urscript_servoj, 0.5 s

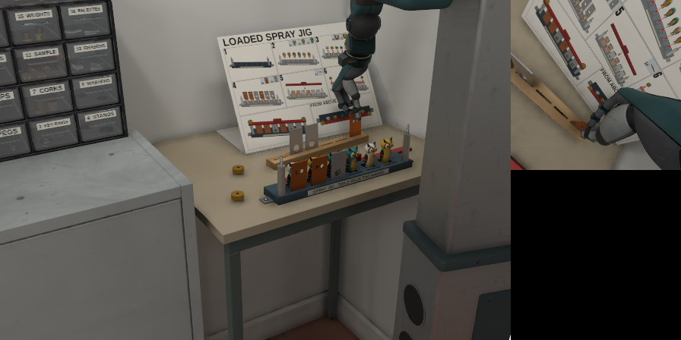R joints 4 81 84 -2 -27, 554 -34 70, -31 -25 -92, 87 30 -38, 0, tips 20 32 126, 21 44 119, 5 35 72. Torso joints 942. Base. Camera -722 516 551, 89 -20 -42, -23 -97 -2
servoj([0.0661, 1.4172, 1.4726, -0.0285, -0.4631])
rq_move(255)
set_thumb([0.020, 0.032, 0.126])
set_index([0.021, 0.044, 0.119])
set_middle([0.005, 0.035, 0.072])
set_torso([0.942])
set_base([0.000, 0.000, 0.0000])

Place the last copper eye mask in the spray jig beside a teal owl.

servoj([0.0644, 1.3574, 1.5240, -0.0200, -0.4617])
set_thumb([0.022, 0.040, 0.124])
set_index([0.020, 0.043, 0.117])
set_base([0.000, 0.000, -0.0006])
